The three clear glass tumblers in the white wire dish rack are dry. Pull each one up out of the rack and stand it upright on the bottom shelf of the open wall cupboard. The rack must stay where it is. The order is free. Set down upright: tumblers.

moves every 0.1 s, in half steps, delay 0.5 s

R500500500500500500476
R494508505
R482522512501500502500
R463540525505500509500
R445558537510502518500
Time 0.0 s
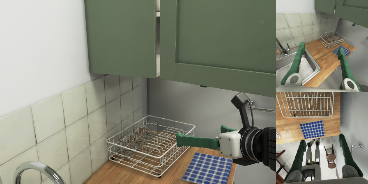C517 R585586572500600500543500591124e659506572 L540578411461530587592505539124e609600298

R434570546513502525500
R431574548515502531500e504560562
R430574550515502534500e503572567
R427574549515502534500e498578561
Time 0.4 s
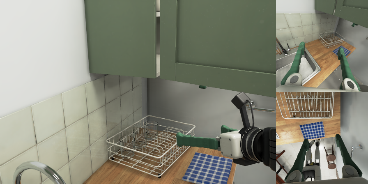C517 R583589574499600501543500591100e658508572 L541578411461530587592505539124e609600298

R427574549517502533500e496584555
R428576548517502533500
R427574549517502533500
R428572548515502534500e492574532
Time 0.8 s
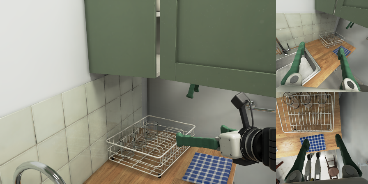C517 R569605584481598511544499590100e656518582 L540578411461530587592505539124e609600298

R428572548515502534500e491586533
R430572550517502533500e492584528
R432574550517502530500e487576516
R434570546514502527500e482570507
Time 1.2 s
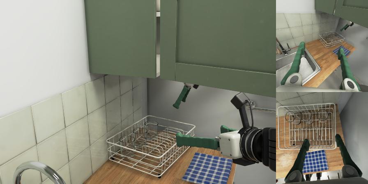C517 R553621594460589522546499589100e654534593 L540578411461530587592505539124e609600298

R442556537509500521500e477556498
R459548526
R472526520502500506500
R485516510
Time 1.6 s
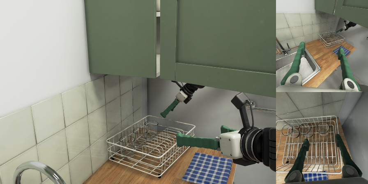C517 R538637605442575532547500588100e651551598 L541578411461530587592505539124e609600298

R493506504
hold
hold
hold
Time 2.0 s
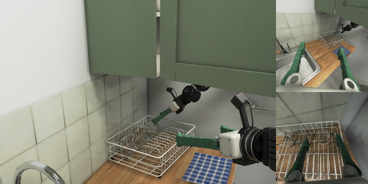C517 R527648612434567536548500588100e646563597 L540578411461530587592505539124e609600298

R494512502
R485524507
R476538512
R471544516
R473546514500498500500e474532480
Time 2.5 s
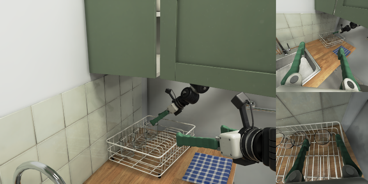C517 R526650613434566536548500588100e644565597 L540578411461530587592505539124e609600298

R477538513e476526481
R482528510
R487522506
R491512505
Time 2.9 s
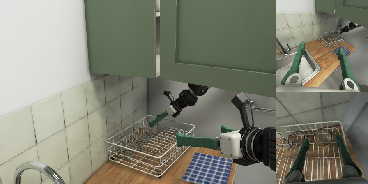C517 R523654615434566536548500588100e642569595 L541578411461530587592505539124e609600298

R497504503
hold
R502498499501500502462
hold
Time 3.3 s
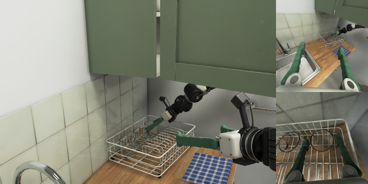C517 R517663617434566535547500588100e636576591 L540578411461530587592505539124e609599298

R500500500500500500500
hold
hold
hold
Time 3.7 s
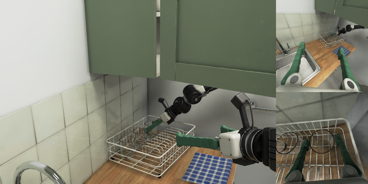C517 R516664618434566536547500588100e635577590 L540578411461530587592505539124e609599298

hold
hold
R502484499
R506464498
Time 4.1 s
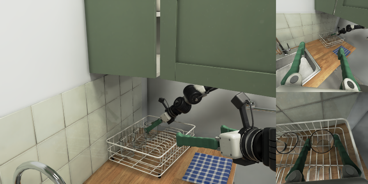C517 R516664618433565536547500588079e635577590 L540578411461530587592505539124e609599298

R509440498e516458513
R513428494e519448513
R517412489e524438514
R520400484
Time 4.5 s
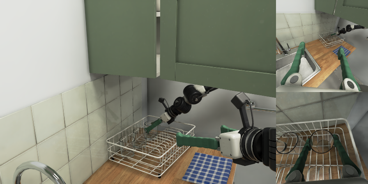C517 R517664618433566536547500588078e635577590 L540578411461530587592505539124e609599298

R525398474
R530404460e530440509
R535414445500496500500e533438509
R539422434500494500500
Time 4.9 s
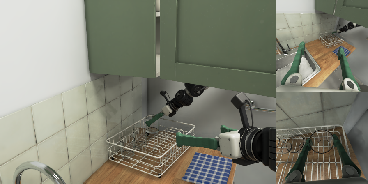C517 R519651617433565536547500588078e639570593 L540578411461530587592505539124e609600298

R543434426499492498500
R539428422500492500500
R542438419499490498500e522456498
R542438419499490498500e525454495
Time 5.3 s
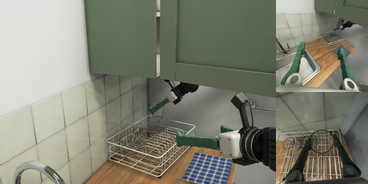C517 R525630610433565536547500588078e646556596 L540578411461530587592505539124e609600298

R542436419500490500500e520450489
R545444419500492497500e516456487
R540434419500492500500e515452483
R539436422499490498500e515452480
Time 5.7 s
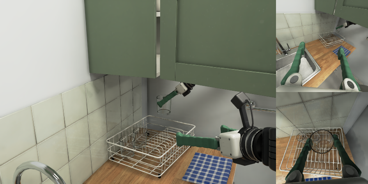C517 R534616594431565531541500591078e653546597 L540578411461530587592505539124e608600298

R536432424499490498500e515454480
R532422428499490498500e507468484
R523414433500490500500e503470482
R514410442500492500500e505460475
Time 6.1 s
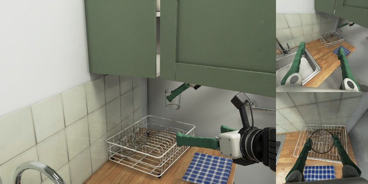C517 R543602577429565527535500594078e658536596 L540578411461530587592505539124e609600298

R504402451500492500500e509452470
R496398457500490500500e509454467
R491396464500490500500e508458468
R489394470500492500500e506460467
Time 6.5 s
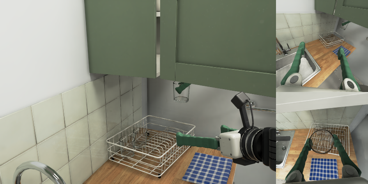C517 R551587561428566521528500596078e661527592 L541578411461530587592505539124e609599298

R487398475500492500500e502460462
R488406476e500464462
R489422480500498503500e498468466
R492444484e499476473
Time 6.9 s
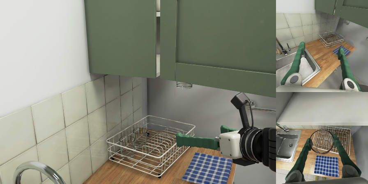C517 R551566551427566516522500598078e663518586 L540578411461530587592505539124e609600298

R495466491
R497482497
R500490500
R500496500
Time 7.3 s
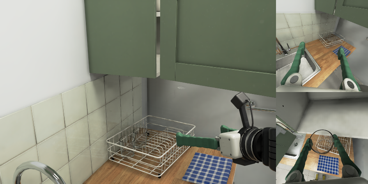C517 R549547546426566513517500599078e663510578 L540578411461530587592505539124e609600298

hold
hold
R486500501
R470502504
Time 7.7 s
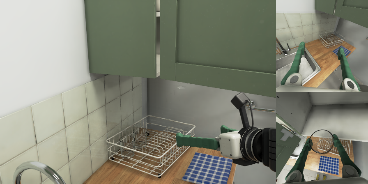C517 R547539544426566512517500599078e662506574 L540578411461530587592505539124e609599298

R448504509
R430504513
R420506513e452508467
R419504512501500502500
R423504513
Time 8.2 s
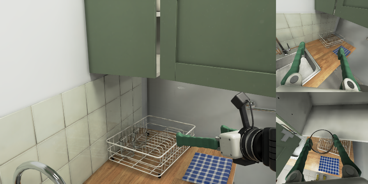C517 R546538544426566512517500599078e662506573 L541578411461530587592505539124e609599298

R430504513
R446508510501500502500
R465510505
R481512502
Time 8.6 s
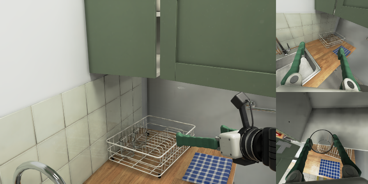C517 R532540546426566512517501599078e652508568 L540578411461530587592505539124e609599298

R491510502
R498506501
hold
hold
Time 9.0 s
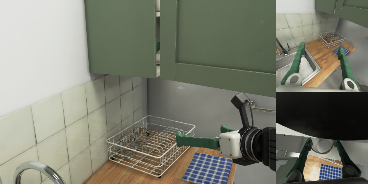C517 R517541549426566512516500599078e642511560 L540578411461530587592505539124e609599298

hold
R500500500500500500500
hold
hold
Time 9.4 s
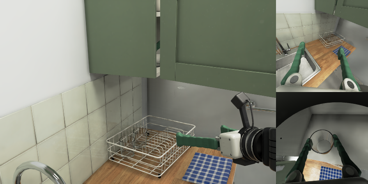C517 R515543549425565513517500599078e640513560 L541578411461530587592505539124e609600298

hold
hold
hold
hold
hold
R500500500500500500517
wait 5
R504500499
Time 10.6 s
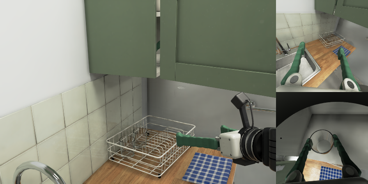C517 R515543549425565512516500599078e640513560 L540578411461530587592505539124e609600298

R520502496
R542502494
R568498491
R588496488
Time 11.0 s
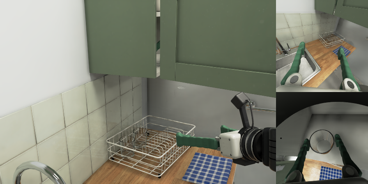C517 R515543549425565512517500599095e640513560 L540578411461530587592505539124e609600298

R601504485e566486547
R602522486e565492548
R584550496500500497500e550510552
R562578506e532528552
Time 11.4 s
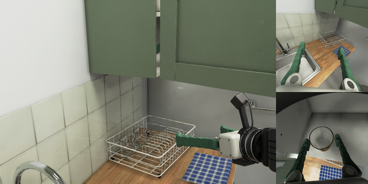C517 R519544548425565513517500599095e643512563 L540578411461530587592505539124e609600298

R535602518499502496500e512540547
R516610523497504497500e499544540
R503608523499506498500e488542530
R499608524502506499505e482544525
